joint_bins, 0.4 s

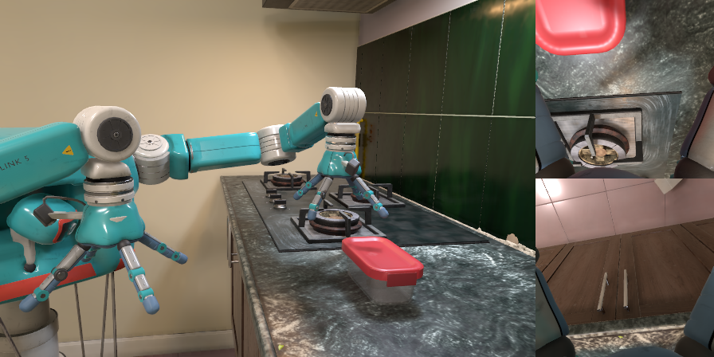R joints 91 15 -54 85 85 -109 -5, 417 31 71, 0 0 -100, 0 100 0, 126, tips 0 -103 102, 104 0 100, 0 104 100, -104 0 100. L joints 64 81 -36 89 -87 111 -60, 454 476 112, -1 0 -100, 11 -99 0, 126, tips 0 92 110, 100 0 105, 0 -100 105, -100 0 105. Torso joints 368. Camera 911 -165 317, -71 69 -18, 69 72 1

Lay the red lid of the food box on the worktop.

128 128 128 128 128 128 128 255 128 128 128 128 128 128 128 128 128 128 128 128 196 85 52 43 121 112 109 255 128 129 127 123 128 132 128 133 132 133 128 132 128
